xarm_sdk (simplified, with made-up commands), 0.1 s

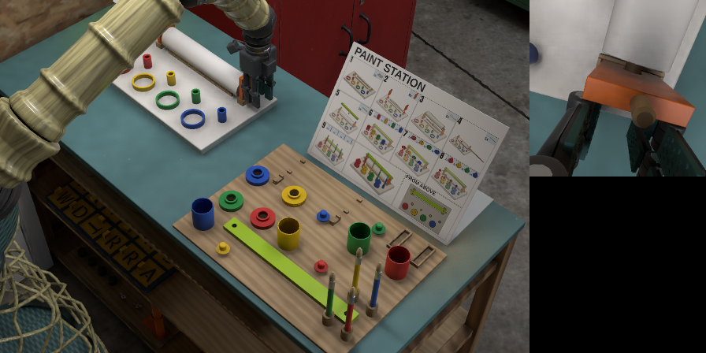R 833 -90 63, 0 -1 -100, 100 6 0, 33. Base. Camera -153 -1259 1407, 44 51 -73, 76 -65 0
arm.set_servo_cartesian([833.5, -89.9, 62.7, -179.7, 0.5, 93.7])
arm.set_gripper_position(247)
base.move(0.0, 0.0, 0.0)

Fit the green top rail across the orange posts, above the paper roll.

arm.set_servo_cartesian([834.1, -95.7, 64.4, -179.7, 0.4, 93.7])
